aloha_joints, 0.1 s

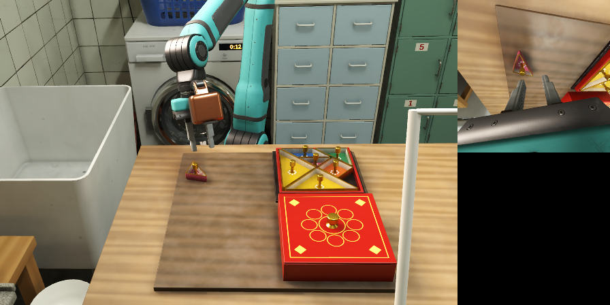R joints 12 -21 124 17 61 -47, 502 -37 95, 34 19 -92, -48 88 0, 33. Camera 1447 227 705, -82 -17 -54, -18 98 -3
[0.214, -0.367, 2.164, 0.300, 1.061, -0.829, 0.30]

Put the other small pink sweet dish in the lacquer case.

[0.273, -0.341, 2.169, 0.317, 1.053, -0.918, 0.30]
